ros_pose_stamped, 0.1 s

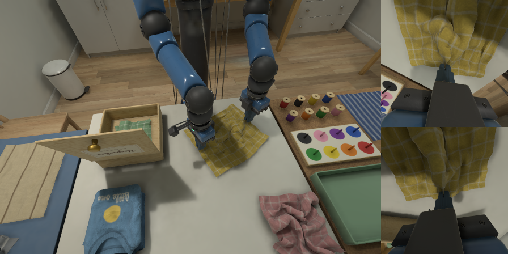R 507 -68 46, 5 2 -100, 91 42 5, 2. L 411 143 46, 5 2 -100, -91 -42 -5, 2. Base. Camera 824 -124 609, -58 4 -81, 12 99 -4
right_pose: {position: {x: 0.5066, y: -0.0677, z: 0.0459}, orientation: {x: 0.538, y: 0.843, z: 0.020, w: 0.014}}
right_gripper: {position: 0.0018}
left_pose: {position: {x: 0.4112, y: 0.1433, z: 0.0457}, orientation: {x: -0.842, y: 0.538, z: -0.015, w: 0.022}}
left_gripper: {position: 0.0024}
base: {forward: 0.0000, left: 0.0000, turn_left: 0.000}

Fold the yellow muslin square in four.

right_pose: {position: {x: 0.5101, y: -0.0675, z: 0.0757}, orientation: {x: 0.538, y: 0.842, z: 0.034, w: 0.021}}
right_gripper: {position: 0.0000}
left_pose: {position: {x: 0.4115, y: 0.1452, z: 0.0748}, orientation: {x: -0.842, y: 0.538, z: -0.022, w: 0.036}}
left_gripper: {position: 0.0048}
base: {forward: -0.0001, left: -0.0002, turn_left: 0.000}
